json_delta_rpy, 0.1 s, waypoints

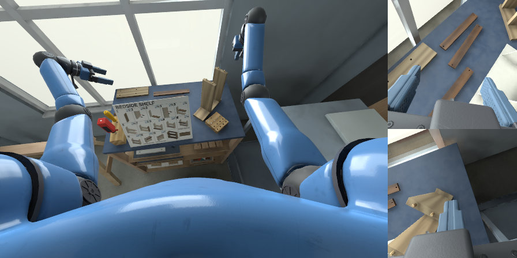R 794 -276 1220, 37 -2 -93, -6 -100 0, 0. L 709 459 1176, 41 -57 -71, -81 -59 0, 94. Base. Head -2 62. Camera 94 -3 1677, 47 -2 -88, -4 -100 0

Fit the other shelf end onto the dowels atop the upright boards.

{"right": {"position": {"x": 0.0, "y": 0.3, "z": 0.0}, "rotation": {"roll": 0.0, "pitch": 0.3, "yaw": 0.2}}, "left": {"position": {"x": 0.2, "y": -0.2, "z": -0.2}}, "base": {"forward": -8.7, "left": 84.0, "turn_left": -5.7}, "head": {"pan": 0.4, "tilt": -0.2}}
